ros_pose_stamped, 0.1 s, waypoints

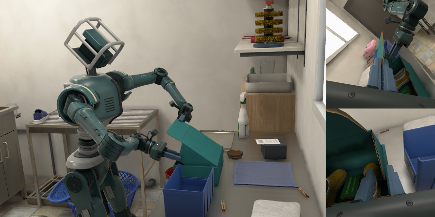R 461 -116 1006, 95 2 -31, 2 -100 1, 25. L 425 109 1106, 4 -100 -3, -48 1 -88, 2. Base. Camera 805 -1575 1598, -26 94 -24, 97 25 -6
right_pose: {position: {x: 0.4609, y: -0.1158, z: 1.0060}, orientation: {x: -0.811, y: -0.011, z: -0.585, w: 0.002}}
right_gripper: {position: 0.0247}
left_pose: {position: {x: 0.4249, y: 0.1094, z: 1.1064}, orientation: {x: 0.192, y: -0.693, z: 0.678, w: 0.155}}
left_gripper: {position: 0.0021}
base: {forward: 0.0000, left: 0.0000, turn_left: 0.000}

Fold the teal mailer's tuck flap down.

right_pose: {position: {x: 0.3960, y: -0.0550, z: 0.9998}, orientation: {x: -0.823, y: -0.191, z: -0.531, w: -0.064}}
right_gripper: {position: 0.0295}
left_pose: {position: {x: 0.4311, y: 0.1091, z: 1.0934}, orientation: {x: -0.001, y: -0.706, z: 0.707, w: -0.041}}
left_gripper: {position: 0.0030}
base: {forward: 0.0001, left: -0.0005, turn_left: 0.000}
